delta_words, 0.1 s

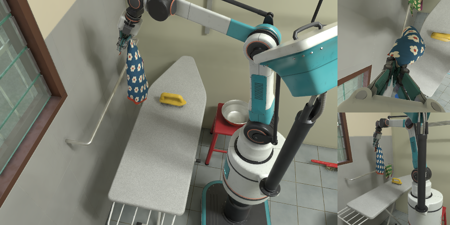R -229 801 1060, -41 91 9, 89 42 -20, 3. Camera 2213, -2 77 64, 100 3 0

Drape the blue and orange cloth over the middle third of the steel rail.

R right 0 open 3
